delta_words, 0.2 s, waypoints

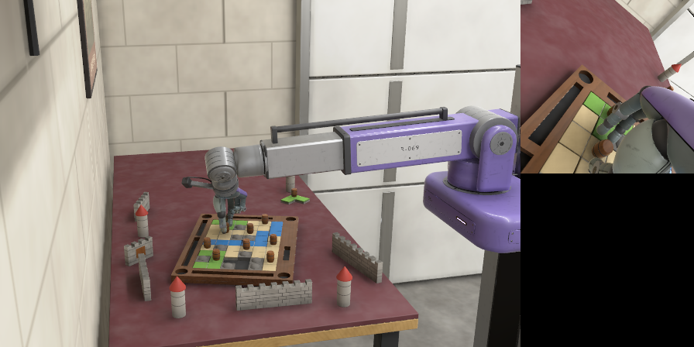R -95 630 1477, 0 100 0, 12 0 99, 27, tips 15 27 122, 24 69 122, 6 69 122, -8 29 71, -17 31 62. Base. Camera 672, 0 32 95, 100 1 0

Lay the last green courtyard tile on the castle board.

R up 1 close 1t500500500i499499501m500499501r500502505l500501507 B500500500
